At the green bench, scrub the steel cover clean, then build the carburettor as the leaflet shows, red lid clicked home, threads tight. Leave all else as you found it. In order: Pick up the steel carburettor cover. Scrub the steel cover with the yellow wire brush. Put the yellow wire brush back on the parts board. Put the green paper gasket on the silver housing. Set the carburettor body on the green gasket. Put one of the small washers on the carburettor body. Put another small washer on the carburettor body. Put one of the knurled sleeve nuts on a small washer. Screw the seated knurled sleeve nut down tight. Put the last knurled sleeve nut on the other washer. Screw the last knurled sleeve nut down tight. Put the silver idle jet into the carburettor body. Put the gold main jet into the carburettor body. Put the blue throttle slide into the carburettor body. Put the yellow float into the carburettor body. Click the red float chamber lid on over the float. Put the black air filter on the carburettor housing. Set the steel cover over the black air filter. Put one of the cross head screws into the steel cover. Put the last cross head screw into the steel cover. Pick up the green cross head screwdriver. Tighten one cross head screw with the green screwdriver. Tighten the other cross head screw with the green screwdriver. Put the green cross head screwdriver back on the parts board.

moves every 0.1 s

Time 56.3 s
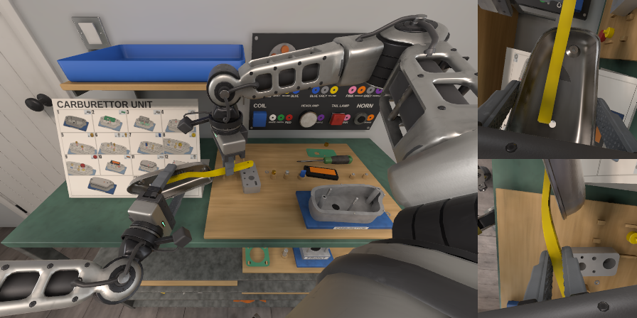C540 R493578333499600503466497594013e565511332 L461579327518497598499600503089e398537253 E467540

R512499507500500501500
R521499512500499501500
R519500510
R504500502
R488500494501501499500e486492503
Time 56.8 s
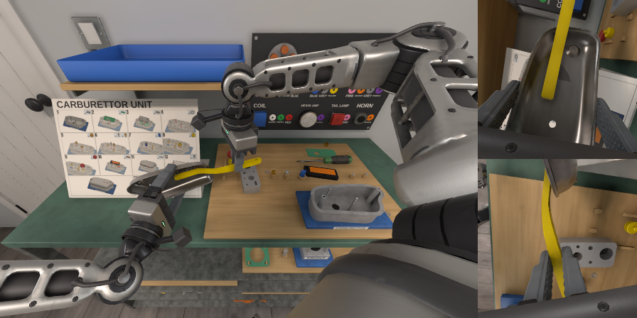C540 R499578337498600502465497594013e571513330 L461579327518497598499600503089e398537253 E467540

R479500489
R481500490500502500500
R496500498
R512499507500500501500
R521499512500499501500
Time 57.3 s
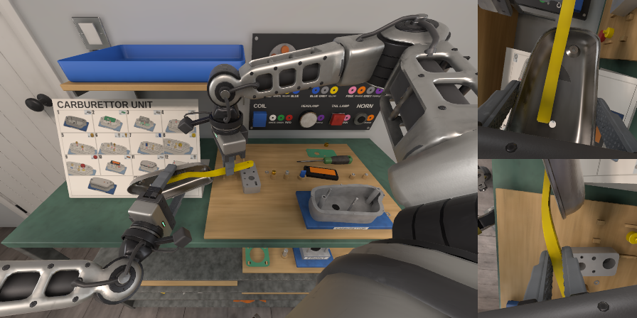C540 R495578334498600503465497594013e567511331 L461579327518497598499600503089e398537253 E467540

R521500511
R512500506
R504500502
hold
hold
